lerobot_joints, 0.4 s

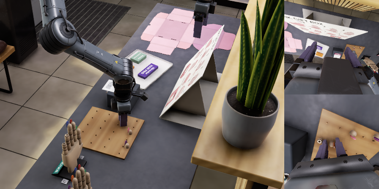R joints 41 49 -89 85 -48 -26 -97, 353 -312 25, 0 0 -100, 53 -85 0, 27. L joints 44 -20 -25 66 10 -114 22, 575 -54 377, 0 0 -100, 0 -100 0, 94. Torso joints 629. Base. Camera 821 -1441 1163, -25 73 -63, 94 35 3
{"right_j1.pos": 40.7, "right_j2.pos": 49.4, "right_j3.pos": -88.6, "right_j4.pos": 85.0, "right_j5.pos": -47.9, "right_j6.pos": -26.1, "right_j7.pos": -96.9, "right_grip.pos": 29, "left_j1.pos": 44.4, "left_j2.pos": -19.9, "left_j3.pos": -24.8, "left_j4.pos": 66.2, "left_j5.pos": 10.0, "left_j6.pos": -114.2, "left_j7.pos": 22.0, "left_grip.pos": 100, "t1.pos": 629.5, "forward.pos": 0.0, "left.pos": 0.0, "turn_left.pos": 0.0}

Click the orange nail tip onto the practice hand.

{"right_j1.pos": 40.8, "right_j2.pos": 49.5, "right_j3.pos": -88.5, "right_j4.pos": 85.1, "right_j5.pos": -47.9, "right_j6.pos": -26.1, "right_j7.pos": -96.8, "right_grip.pos": 0, "left_j1.pos": 44.4, "left_j2.pos": -19.9, "left_j3.pos": -24.8, "left_j4.pos": 66.2, "left_j5.pos": 10.0, "left_j6.pos": -114.2, "left_j7.pos": 22.0, "left_grip.pos": 100, "t1.pos": 629.5, "forward.pos": 0.0, "left.pos": 0.0, "turn_left.pos": 0.0}
